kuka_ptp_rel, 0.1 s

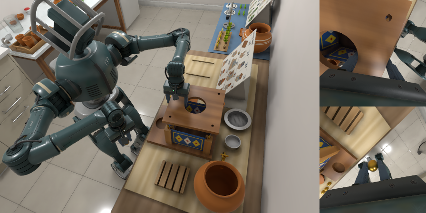R joints 109 43 -97 118 -75 89 -92, 382 -142 208, 0 0 -100, -24 -97 0, 27. L joints 95 41 -83 104 -83 99 -6, 444 157 210, 0 0 -100, -94 -34 0, 74. Torso joints 387. Base. Camera 815 -345 955, -44 45 -78, 79 61 -9

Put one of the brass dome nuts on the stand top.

R: PTP_REL {A1 -0.02, A2 0.10, A3 -0.01, A4 0.01, A5 -0.02, A6 -0.02, A7 -0.09}
R: GRIP(1.2)
L: PTP_REL {A1 0.02, A2 -0.11, A3 -0.02, A4 -0.06, A5 0.00, A6 0.02, A7 0.05}
L: GRIP(63.9)
SET_base({forward 1.5, left -5.4, turn_left -0.81})
